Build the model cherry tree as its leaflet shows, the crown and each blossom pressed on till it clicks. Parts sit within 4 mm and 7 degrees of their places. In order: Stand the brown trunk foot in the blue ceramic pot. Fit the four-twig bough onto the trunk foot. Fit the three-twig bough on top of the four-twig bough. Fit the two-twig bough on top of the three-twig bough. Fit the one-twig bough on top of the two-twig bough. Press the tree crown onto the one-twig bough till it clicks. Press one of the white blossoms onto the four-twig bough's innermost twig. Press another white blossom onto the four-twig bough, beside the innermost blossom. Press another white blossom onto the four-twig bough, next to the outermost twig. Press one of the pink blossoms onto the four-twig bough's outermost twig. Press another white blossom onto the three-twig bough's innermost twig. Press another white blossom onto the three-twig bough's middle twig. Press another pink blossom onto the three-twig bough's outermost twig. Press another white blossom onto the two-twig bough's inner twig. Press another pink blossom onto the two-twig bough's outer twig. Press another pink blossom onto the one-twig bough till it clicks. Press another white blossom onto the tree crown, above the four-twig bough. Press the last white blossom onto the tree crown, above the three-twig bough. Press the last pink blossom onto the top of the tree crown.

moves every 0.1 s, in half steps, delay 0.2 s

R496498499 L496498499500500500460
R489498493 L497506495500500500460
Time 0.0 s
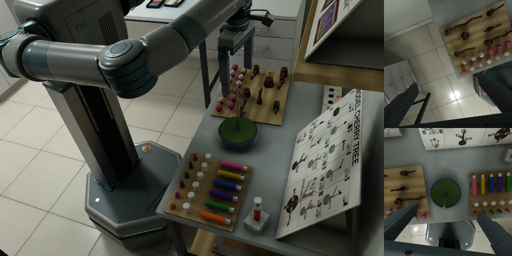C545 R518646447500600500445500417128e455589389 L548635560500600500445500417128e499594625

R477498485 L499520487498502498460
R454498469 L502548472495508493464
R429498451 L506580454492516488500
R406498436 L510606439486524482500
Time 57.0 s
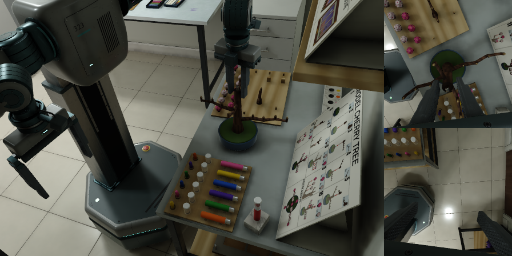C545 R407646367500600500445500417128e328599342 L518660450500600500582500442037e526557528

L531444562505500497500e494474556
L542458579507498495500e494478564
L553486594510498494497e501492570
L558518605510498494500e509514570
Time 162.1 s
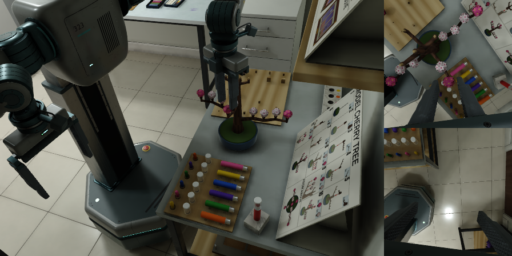C545 R407646367500600500445500417128e328599342 L508651431501600497563497422039e528570515

L480412616502498500500
L487444632
L497480641504498501500
L509518641
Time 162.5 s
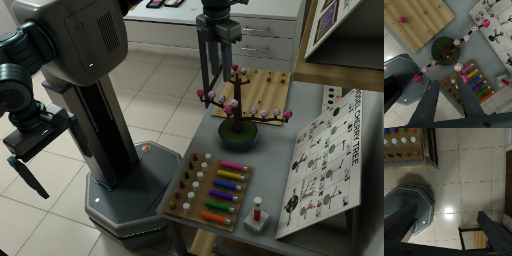C545 R407646367500600500445500417128e328599342 L505637445501600497563497423039e528562526

L520552640503496503500
L527580633
L531600626e512570618
L533612616502498500500e507574606
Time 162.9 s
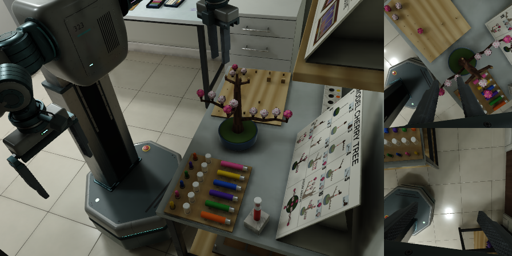C545 R407646367500600500445500417128e328599342 L507640468501600498565498424039e530563548

L536618606502498500500
L534624602
L536628596502498500500
L534630594
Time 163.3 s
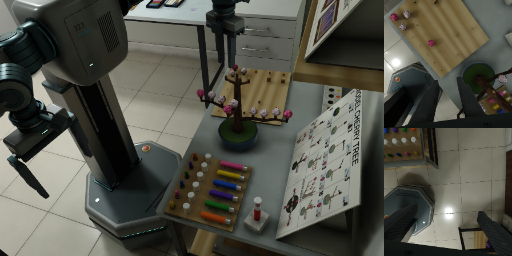C545 R407646367500600500445500417128e328599342 L514662489500600499566499424039e531579572

L534630588502498498500e487574575
L531620579e484564560
L526604567e485550548
L519580553
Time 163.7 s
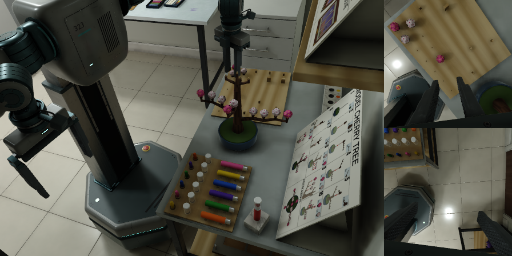C545 R407646367500600500445500417128e328599342 L519684504500600500566500425039e529593585

L512556536
L505534522
L502516511
hold
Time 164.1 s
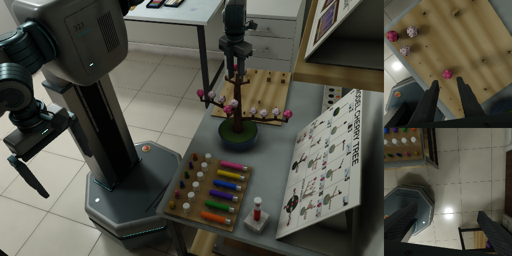C545 R407646367500600500445500417128e328599342 L522695511500600500566500425039e527599590

hold
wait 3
L498498498
hold
hold
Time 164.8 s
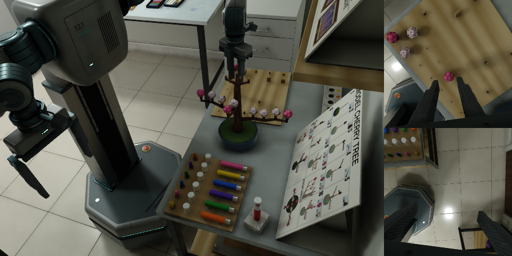C545 R407646367500600500445500417128e328599342 L522696511500600500566500425039e527599591

hold
hold
L500514502
L500532502
L500556502
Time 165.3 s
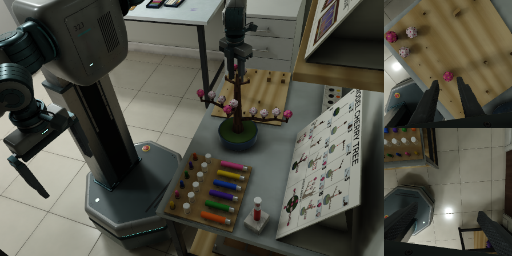C545 R407646367500600500445500417128e328599342 L522696511500600500566500425039e527599590

L502570500
L502566502
L502550502500500500500e508518481
L500526502
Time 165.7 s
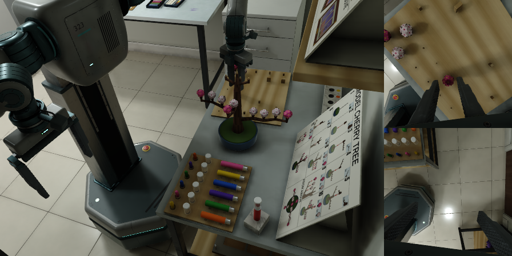C545 R407646367500600500445500417128e328599342 L523707511500600500566500425039e528604588

L498510500500500500461
hold
hold
hold
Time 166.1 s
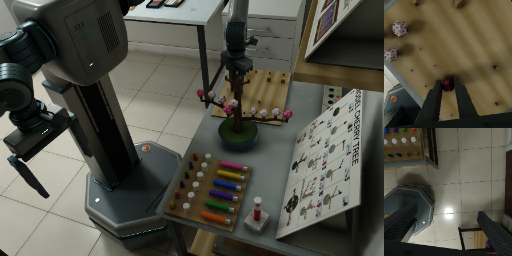C545 R407646367500600500445500417128e328599342 L523710511500600501566500425025e529605586

L498496502
L498486502
L500470500
L498442498
L500414492
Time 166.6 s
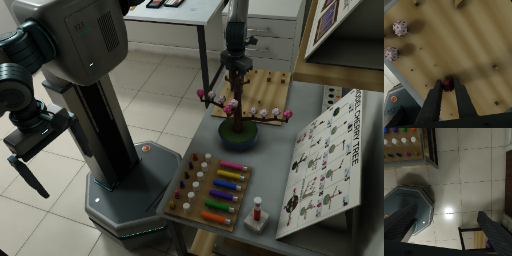C545 R407646367500600500445500417128e328599342 L523709511500600500566500425025e529605586

L500386473
L501368457e506436475
L505360442500502500500e510426455
L507358432500504500500
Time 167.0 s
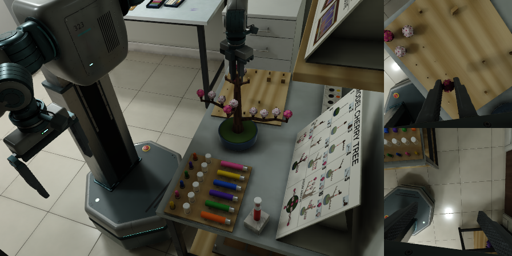C545 R407646367500600500445500417128e328599342 L523695508500600500566500425025e528600588

L505360423500506500500
L502364416
L496372407500506500500
L492380398e511426398
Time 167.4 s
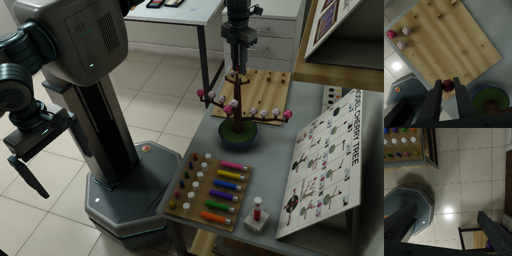C545 R407646367500600500445500417128e329599342 L524671496500600500565500424025e529587581

L488392389e507428387
L487404386500502500500e503436386
L485424394e499450393
L485442411e496464407
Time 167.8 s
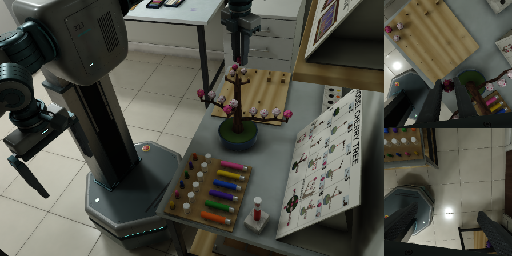C545 R407646367500600500445500417128e328599342 L523652479500600500563500423025e531575565

L488464434e497476432
L491480457
L497490479
hold
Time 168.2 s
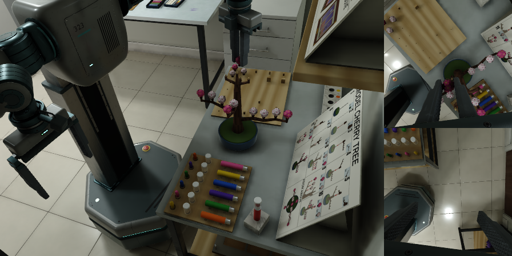C545 R407646367500600500445500417128e328599342 L521642463500600501563500422025e531567547

L500498500
hold
hold
hold
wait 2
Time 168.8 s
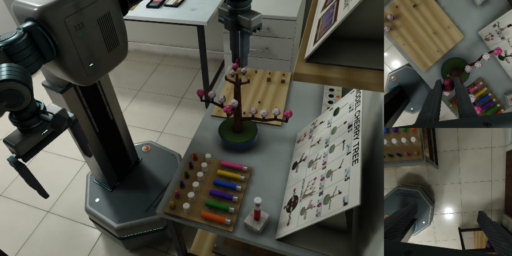C545 R407646367500600500445500417128e328599342 L521642462500600500563500422025e531567546

L499500506
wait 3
L500498502
hold
L502504502
L502514502500500502500
L503526503
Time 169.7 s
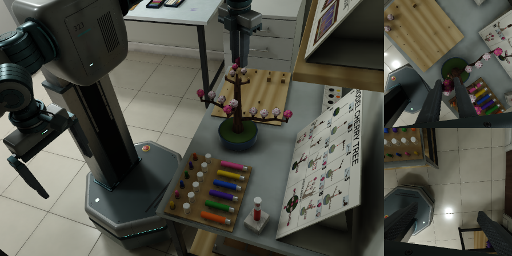C545 R407646367500600500445500417128e328599342 L521642462500600500563500422025e531567546

L503532503
L502532502
L499532504498500502500
L499528504
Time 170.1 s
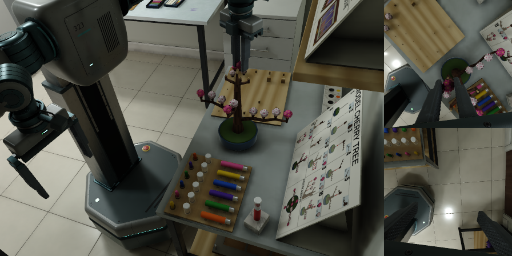C545 R407646367500600500445500417128e328599342 L522647462499600500563501422025e532570546

L499522504
L500516502500500500500
L500514502
L500510502
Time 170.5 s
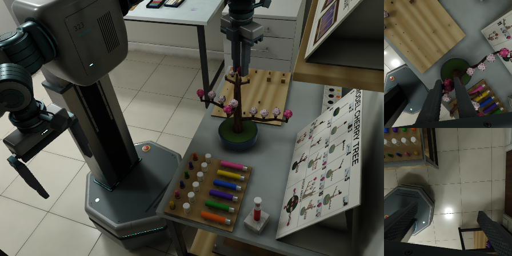C545 R407646367500600500445500417128e328599342 L522651462499600500563501422025e533572546

L500506502
hold
hold
hold
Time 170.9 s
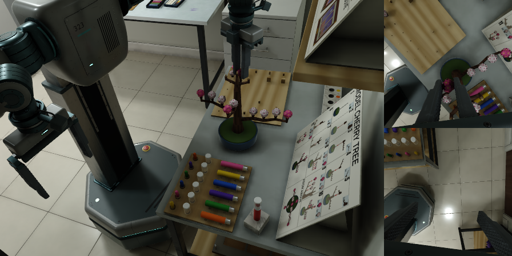C545 R407646367500600500445500417128e328599342 L522653462499600500563501422025e533573546

L499504504498500500500
L499510504498500502500
L499514504496500501500
L499514504496500501500
L499516504496500501500
L501520504495500503500
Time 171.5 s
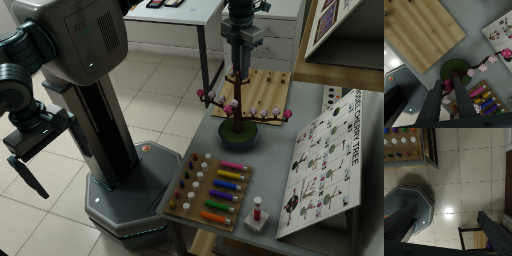C545 R407646367500600500445500417128e328599342 L522654462499600498563500422025e533574547

hold
L501516504
L500508502504500501500
L500498502506500499500
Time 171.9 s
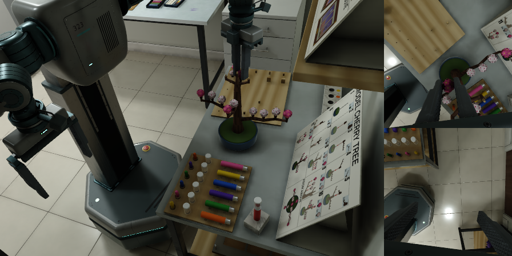C545 R407646367500600500445500417128e328599342 L522654462498600496563498422025e534575549

L500492500507500497500
L500486500504502499500
L498486502
hold
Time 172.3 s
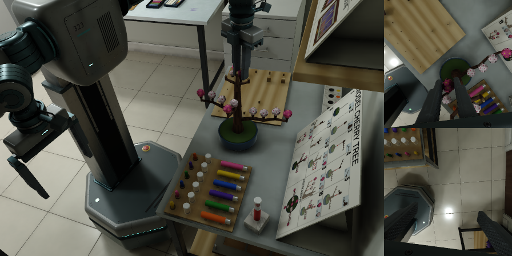C545 R407646367500600500445500417128e328599342 L522654462498600499563500422025e533574546

hold
L499490504498500500513
hold
hold
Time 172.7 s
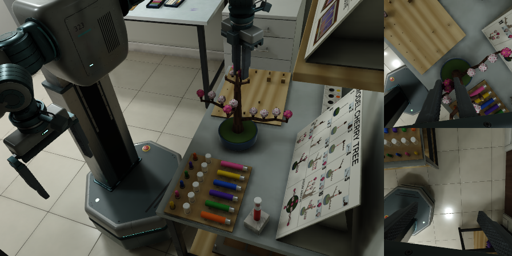C545 R407646367500600500445500417128e328599342 L522653462498600500562501422025e533574546

L499498504500500500500
L500500502
L500488502e495488493
L500476502
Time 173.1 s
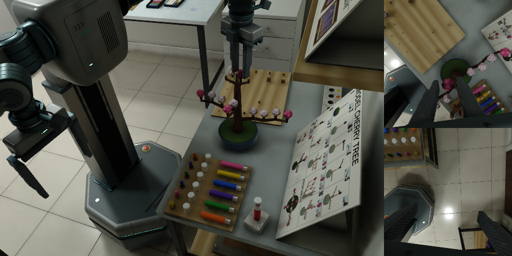C545 R407646367500600500445500417128e328599342 L522652462499600500562500422038e533573546

L500464508
L504460519
L511468543500502500500
L519480572500504500500
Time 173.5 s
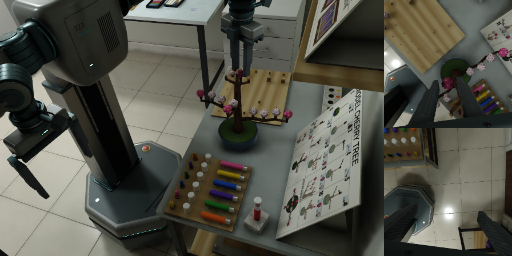C545 R407646367500600500445500417128e328599342 L522648462499600500562501422038e532570547

L524504602500506500500
L528524623500508500500
L527548637500510500500e487546630
L524566641502510500500e481552629
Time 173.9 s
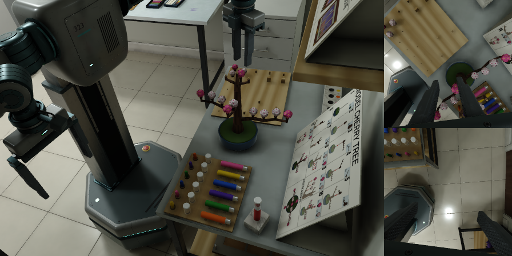C545 R407646367500600500445500417128e328599342 L525645471499600500561500421038e532571557

L522580638500512498500
L519588635502512498500
L515594633500510498500
L514598630502510500500
